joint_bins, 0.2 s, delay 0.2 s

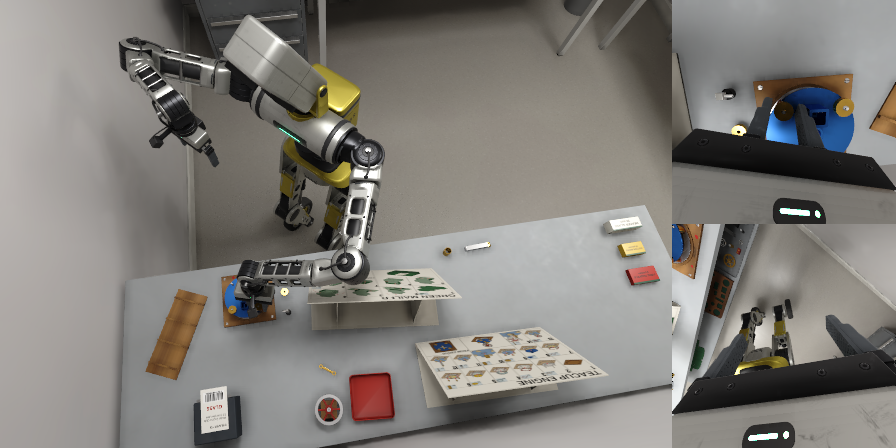R joints 115 58 -81 130 120 -104 76, 290 -200 330, 0 0 -100, -1 -100 0, 110. L joints 86 31 -107 88 70 -71 93, 523 164 66, 24 14 -96, 47 -88 -1, 33. Torso joints 453. Base. Camera 556 471 1329, -30 -20 -93, -59 80 2

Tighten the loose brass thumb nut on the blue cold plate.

128 128 128 128 128 128 128 255 124 124 136 108 151 121 104 77 128 128 128 128
